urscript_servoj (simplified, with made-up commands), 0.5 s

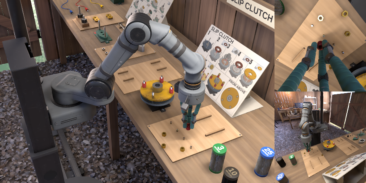R joints 48 -17 25 106 -15 56 -130, 472 -302 91, 2 -1 -100, -99 10 -2, 18. Torso joints 748. Base. Camera -142 -1132 1027, 33 72 -60, 91 -42 -1
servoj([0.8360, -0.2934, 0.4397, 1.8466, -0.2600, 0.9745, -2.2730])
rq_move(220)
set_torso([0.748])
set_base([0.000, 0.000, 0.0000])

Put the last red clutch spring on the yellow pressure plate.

servoj([0.6955, -0.3896, 0.1457, 2.1067, -0.2779, 1.0287, -2.0521])
rq_move(237)
